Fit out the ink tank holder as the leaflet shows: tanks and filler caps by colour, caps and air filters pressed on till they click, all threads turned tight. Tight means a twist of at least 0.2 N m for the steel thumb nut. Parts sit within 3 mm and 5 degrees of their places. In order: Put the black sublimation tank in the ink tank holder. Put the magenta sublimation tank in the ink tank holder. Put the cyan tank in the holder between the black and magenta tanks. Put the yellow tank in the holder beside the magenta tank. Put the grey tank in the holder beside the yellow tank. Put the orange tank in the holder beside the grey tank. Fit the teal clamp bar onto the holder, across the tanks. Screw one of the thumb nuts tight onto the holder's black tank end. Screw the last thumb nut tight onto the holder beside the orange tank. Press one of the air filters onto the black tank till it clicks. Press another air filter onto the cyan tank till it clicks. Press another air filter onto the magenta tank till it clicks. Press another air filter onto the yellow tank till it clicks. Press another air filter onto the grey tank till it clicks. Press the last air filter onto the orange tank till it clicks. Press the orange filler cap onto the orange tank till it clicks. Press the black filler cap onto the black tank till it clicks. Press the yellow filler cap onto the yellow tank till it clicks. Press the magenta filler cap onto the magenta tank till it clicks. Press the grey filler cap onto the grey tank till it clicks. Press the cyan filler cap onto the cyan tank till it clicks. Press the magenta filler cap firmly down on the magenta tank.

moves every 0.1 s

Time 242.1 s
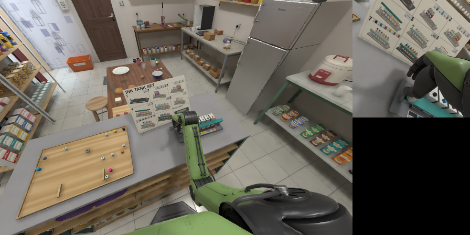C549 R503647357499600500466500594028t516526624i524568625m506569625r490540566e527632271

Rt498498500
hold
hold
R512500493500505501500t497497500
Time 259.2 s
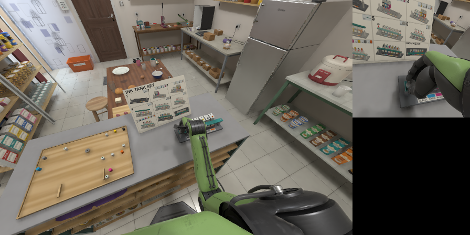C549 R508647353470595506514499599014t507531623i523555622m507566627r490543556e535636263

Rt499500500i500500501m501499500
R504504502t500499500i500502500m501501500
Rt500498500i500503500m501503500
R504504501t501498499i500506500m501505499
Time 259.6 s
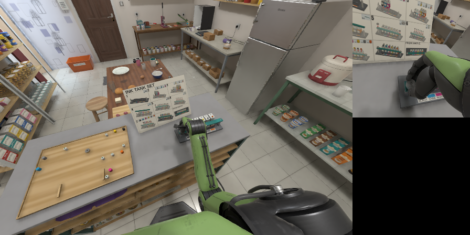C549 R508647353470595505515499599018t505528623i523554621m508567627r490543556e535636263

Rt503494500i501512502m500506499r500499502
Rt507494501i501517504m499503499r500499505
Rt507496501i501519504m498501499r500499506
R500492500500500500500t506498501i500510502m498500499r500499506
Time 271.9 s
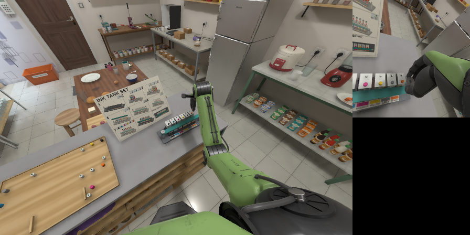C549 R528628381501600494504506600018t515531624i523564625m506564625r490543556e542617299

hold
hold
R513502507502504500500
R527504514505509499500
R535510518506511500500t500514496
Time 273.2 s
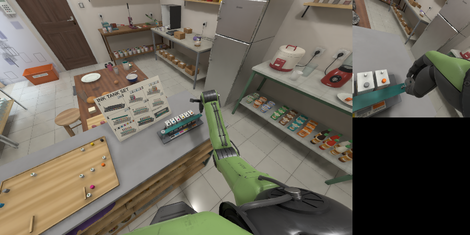C549 R543639388500600503521497598018t514531624i523564625m506564625r490543556e552619296

R500506500
R500511500
R500513500499500500500
R500512500
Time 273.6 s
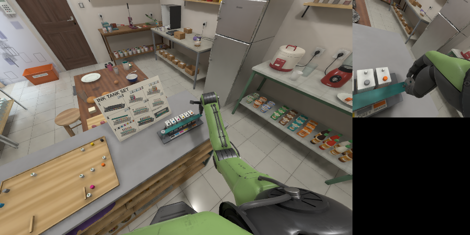C549 R543643388500600502521498598018t514531624i523564625m506564625r490543556e552619295

R500507500
R500503500
R499502500
R499503500500499500500
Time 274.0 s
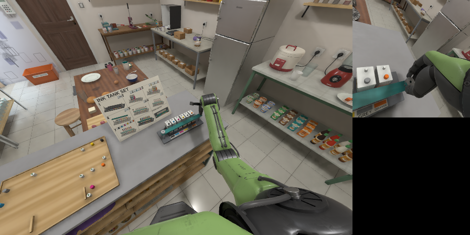C549 R543645388500600502521498598018t514531624i523564625m506564625r490543556e552620294

R500504500
R500504499
hold
hold
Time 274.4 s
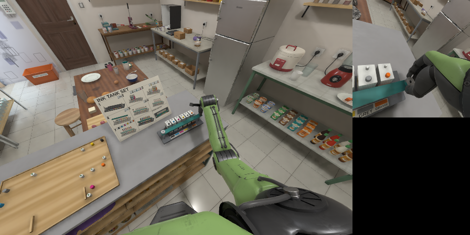C549 R543646388500600502520498598018t514531624i523564625m506564625r490543556e552620294

Rt503515496
hold
R500500500
R500502500500499499500
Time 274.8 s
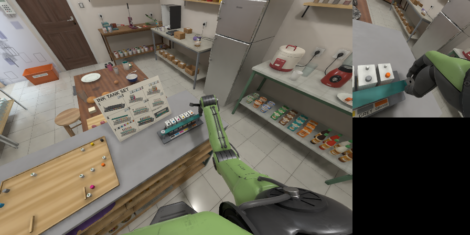C549 R543646388500600502520498598018t515531624i523564625m506564625r490543556e552620294

R500504500500498499500
hold
hold
hold
hold
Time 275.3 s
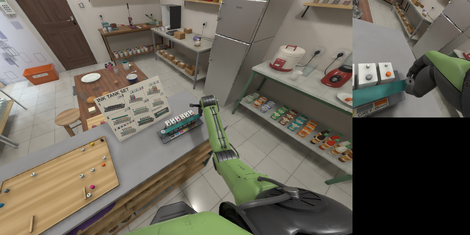C549 R543647388501600502519498598018t515531624i523564625m506563625r490543556e552620294

hold
hold
hold
Rt500515495
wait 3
Rt501510497i499494498m500496498
Rt500503499i500498499m500499499
Rt500499500i500501500m500501500
Rt500498500i500502500m500502500
Rt500497500i500503500m500503500
Rt500497500
Ri500502500m500502500
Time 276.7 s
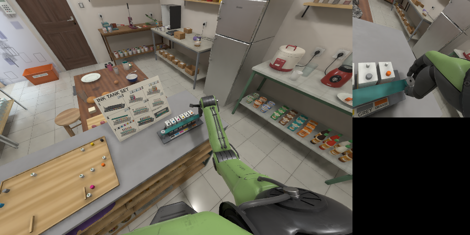C549 R543648388501600502519498598025t514527624i524568625m506567625r490543556e552620294

Rt500498500i500501500r500498504
R497499500500499500500m500501500r500497506
R485500498499496501500r500498508
R479500496498496501500t501499500
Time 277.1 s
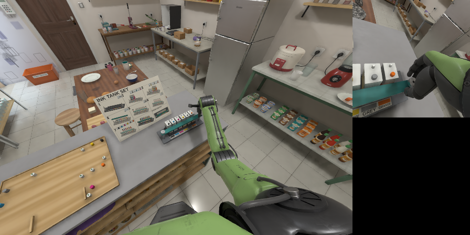C549 R541647388501600502517498599028t514526624i524569625m506570625r490540562e550621294

R496500495498501501500r500500504
R517499495499506500500
R530500493500509499500
R530500494500509500500m500493499
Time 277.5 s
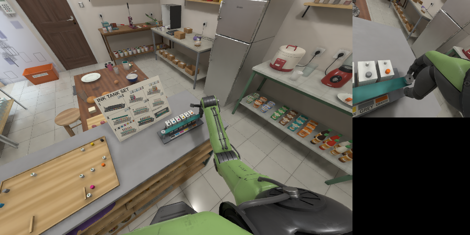C549 R546647386500600500524500597031t515525624i525573626m506570625r490540566e553621292

R520501510i499496500
R506500524500501500500m500499500
R490499518500496500500m500501500
R479500504500494500500m500502500
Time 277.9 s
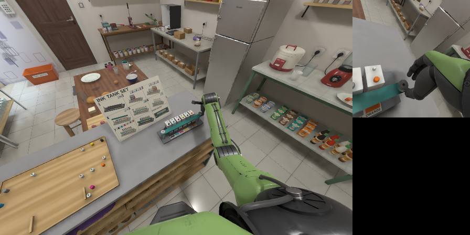C549 R546648392500600500523500597030t510523624i524569626m506568625r490540566e553617297

R476499504500493500500t503500501
R477498508501493500500t507503501
R479499496501495500500t508507500
R487501480500497500500t506510499
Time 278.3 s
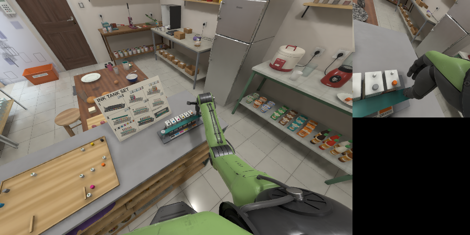C549 R538648390500600500514500599029t516524625i524568626m506569625r490540566e548617297

R506501479500502500500t501503499
R523498488500507500500t498500500
R530500492500510500500
R529502496499510500500m499494499
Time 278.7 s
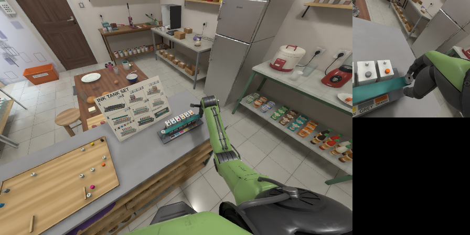C549 R546647386500600501524499597031t515525624i525574626m507570625r490540566e553621292

R520501511
R506499524500500500500i499496499
R489499517500496500500i500499500
R479500503500493500500
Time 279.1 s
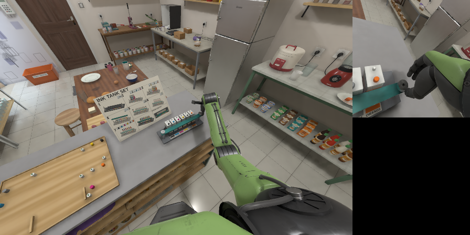C549 R546648392500600499523501597029t510524624i524568625m506568625r490540566e552617297

R476499504501492500500t503500500i500501500
R477498508501493501500t507502500
R479499496500495501500t508506500
R487500480t506509499
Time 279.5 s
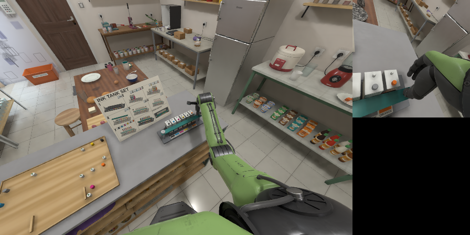C549 R538647390500600499515501599030t516524625i524569625m506568625r490540566e548617297

R506501479500502500500t501503499
R522499488501507500500t499500500
R530500492500510500500t498499500
R529502496499509499500m499494498
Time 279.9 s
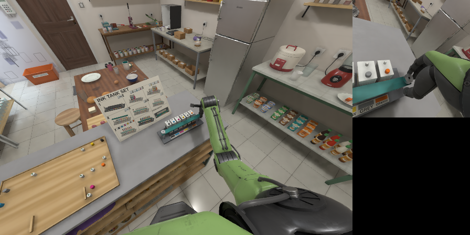C549 R546647386500600500524500597032t516525624i525574626m506570626r490540566e553621292

R520501511499505499500i499495499
R506499524500501500500
R490499517500496500500i500499500
R479500504500493500500m500501500
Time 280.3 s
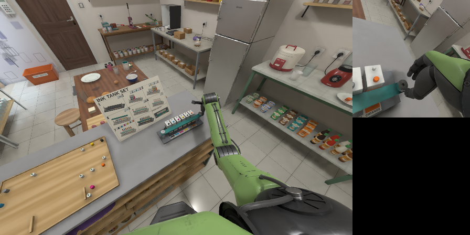C549 R546648391501600499523501597030t511523624i524569625m506568625r490540566e552617297

R475499504500493500500
R477498508501493501500t506503500
R479499495501495501500t508507500
R488501480t506510499
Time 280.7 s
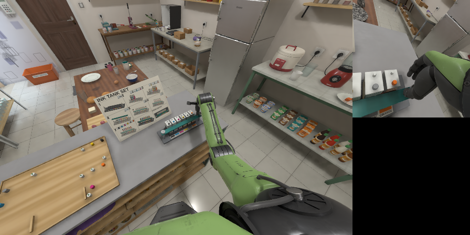C549 R538647390500600500515500599030t516524624i524569625m506569625r490540566e548618297

R506501480500502500500t501503500
R522499488500507500500t498500500
R530500492499510500500m500498500
R529501496499509499500m500494499
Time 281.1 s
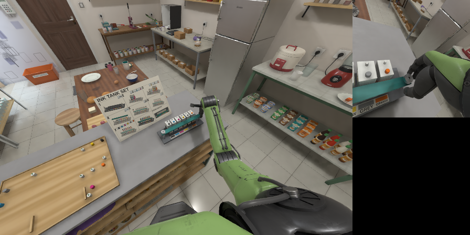C549 R546647386500600500524500597031t515526624i525574626m506570625r490540566e553621292

R519501511
R506500523500500500500t500499500
R490499517500496500500
R481500502500495500500
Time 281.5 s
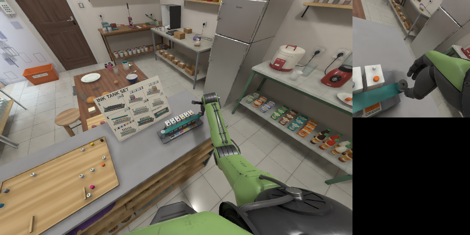C549 R546648391501600499523501597030t511523624i524569625m507568625r490540566e553617297

R484499496501496501500
Rt505503500
Rt505504500
R499500501500500500500t505504500
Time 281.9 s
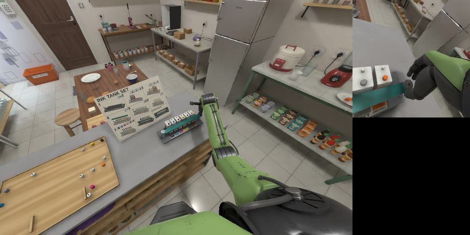C549 R544647391500600500521500598032t512521625i524569625m507568625r490540566e551618297

Rt505505500
R494500505500498500500t506506499
R486500513500496500500t505507499
R482500505500495500500t505508499
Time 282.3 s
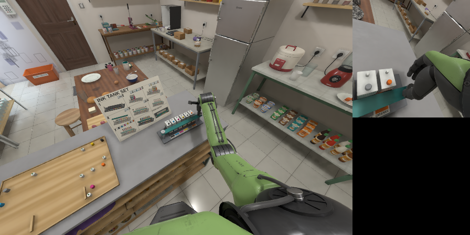C549 R540647394500600500517500599031t518522625i524569625m507568625r490540566e549617299

R484500486500496500500t502510499
R498501476500500500500t498502500
R516499483501505500500t497498500
R527499491500509500500t497496500
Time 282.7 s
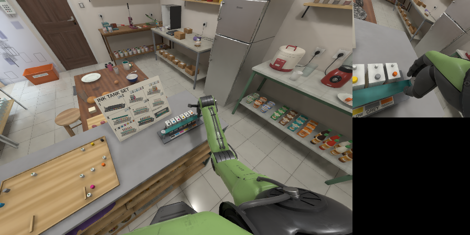C549 R541647387500600501519499598030t516527624i524569625m508574627r490540566e550621294

R531501492499510499500
R525501503499507499500m499494498
R514500520i499494499m499499500
R497498522500498500500
